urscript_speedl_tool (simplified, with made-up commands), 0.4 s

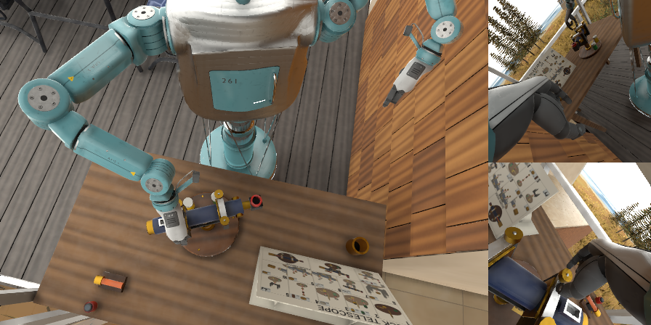R -155 889 116, -1 100 0, 19 0 -98, 23, tips 15 21 124, 15 73 126, 6 43 74. L 481 816 525, 0 100 0, 56 0 83, 33, tips 15 -14 124, 15 -80 125, 6 -44 74. Base. Camera 1122, 2 94 34, 100 -2 0

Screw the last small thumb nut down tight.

right: speedl(in_tool([0.000, 0.000, 0.000, 0.01, 0.01, -1.26]), a=5)
right: rq_move(194)
right: set_thumb([0.000, 0.000, 0.000])
right: set_index([0.000, 0.000, 0.000])
right: set_middle([0.000, 0.000, 0.000])
left: speedl(in_tool([0.000, 0.000, 0.000, 0.00, 0.00, 0.00]), a=5)
left: rq_move(166)
left: set_thumb([0.000, 0.000, 0.000])
left: set_index([0.000, 0.000, 0.000])
left: set_middle([0.000, 0.000, 0.000])
set_base([0.000, 0.000, 0.000])
